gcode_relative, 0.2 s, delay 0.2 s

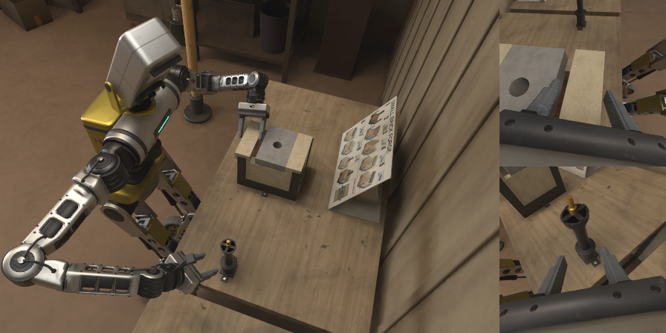R 360 -304 152, 43 67 -60, 84 -54 0, 53. L 340 207 187, 11 -77 -63, -97 4 -22, 71. Base. Camera 583 -723 1193, -16 61 -78, 96 29 3

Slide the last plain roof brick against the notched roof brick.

T2 G91 G1 X8.9 Y-0.1 Z0.0 A0.0 B-0.3 C0.0 S73.8
